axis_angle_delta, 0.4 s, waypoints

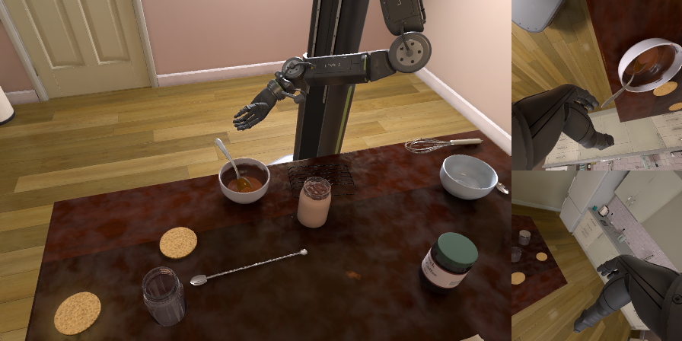R 585 22 725, 0 0 -100, 100 0 0, 81, tips 13 -10 103, 18 89 104, 3 90 105, -11 90 102, -24 88 86. L 413 149 165, 100 -4 0, 1 31 95, 56, tips 13 -7 105, 17 -75 105, 3 -76 105, -11 -76 102, -23 -73 92. Camera 875 815 743, -44 -57 -69, -80 61 1

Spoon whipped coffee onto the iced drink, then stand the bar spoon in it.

right position: 0.0 0.0 0.0; rotation: 0.57 -0.82 0.08 0.1
left position: 1.3 -0.1 -5.0; rotation: 0.98 0.17 0.04 0.7; gripper: 3.5; thumb: 0.0 -1.0 0.0; index: 0.0 1.1 0.0; middle: 0.0 1.2 0.0; ring: 0.0 1.2 0.0; little: 0.0 0.9 0.0
